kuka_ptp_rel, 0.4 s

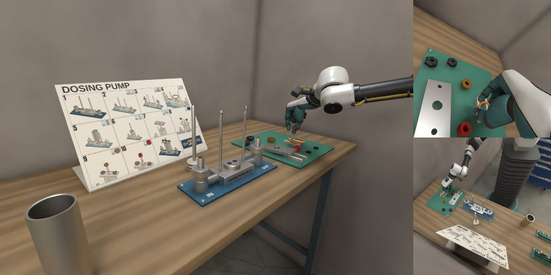R joints -10 54 82 14 -45 62, 395 -653 908, 10 -13 -99, 67 -72 16, 5, tips 15 33 124, 15 61 125, 6 44 75, -10 40 66, -22 39 60. Torso joints 443. Base. Camera 335 154 1133, 43 -84 -33, -89 -46 -1

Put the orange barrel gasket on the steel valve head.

PTP_REL {A1 0.19, A2 -0.19, A3 0.29, A4 -0.29, A5 -0.48, A6 -0.05}
GRIP(4.9)
SET_base({forward -31.2, left -29.3, turn_left 0.08})
